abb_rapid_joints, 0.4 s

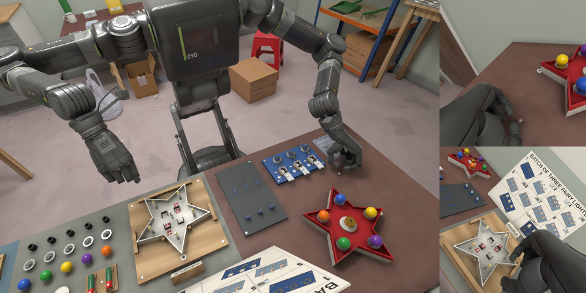R joints 78 88 -77 126 75 -54 23, 397 -328 952, 0 0 -100, 94 34 0, 17, tips 15 24 124, 15 69 125, 7 43 74, -10 40 66, -21 39 60. L joints 44 53 -60 103 19 -66 109, 539 285 796, 30 -30 -91, -70 -71 0, 3, tips 17 -33 106, 18 -60 108, 6 -43 74, -10 -40 66, -21 -39 59. Torso joints 280. Base. Camera 817 -205 1420, -65 20 -74, 37 93 -8
T_ROB_R: MoveAbsJ [77.9,88.1,-77.0,126.5,75.2,-54.0,22.7], vmax, fine, tool0;
T_ROB_R: g_MoveTo 16.7;
T_ROB_R: Set_thumb [15.1,24.5,124.4];
T_ROB_R: Set_index [15.5,69.0,125.4];
T_ROB_R: Set_middle [6.7,43.3,73.6];
T_ROB_R: Set_ring [-9.5,40.0,66.3];
T_ROB_R: Set_little [-21.5,39.0,59.5];
T_ROB_L: MoveAbsJ [43.5,53.0,-60.3,103.3,19.4,-65.7,109.0], vmax, fine, tool0;
T_ROB_L: g_MoveTo 3.4;
T_ROB_L: Set_thumb [17.5,-33.4,106.1];
T_ROB_L: Set_index [18.3,-60.4,107.9];
T_ROB_L: Set_middle [6.3,-43.2,74.4];
T_ROB_L: Set_ring [-10.1,-40.0,65.9];
T_ROB_L: Set_little [-21.4,-39.0,59.4];
Set_torso [279.6];
Set_base [0.0,0.0,0.0];

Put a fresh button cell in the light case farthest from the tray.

T_ROB_R: Set_thumb [15.3,24.8,124.4];
T_ROB_R: Set_index [15.4,68.9,125.3];
T_ROB_R: Set_middle [6.7,43.4,73.8];
T_ROB_R: Set_ring [-9.6,40.0,66.5];
T_ROB_R: Set_little [-21.3,39.1,59.5];
T_ROB_L: MoveAbsJ [44.0,50.0,-60.5,100.5,18.2,-66.2,109.0], vmax, fine, tool0;
T_ROB_L: g_MoveTo 0.4;
T_ROB_L: Set_thumb [17.5,-35.1,106.7];
T_ROB_L: Set_index [18.3,-58.8,108.5];
T_ROB_L: Set_middle [6.4,-43.3,74.2];
T_ROB_L: Set_ring [-10.1,-40.1,65.9];
T_ROB_L: Set_little [-21.4,-39.0,59.8];
Set_base [0.1,-0.1,0.0];
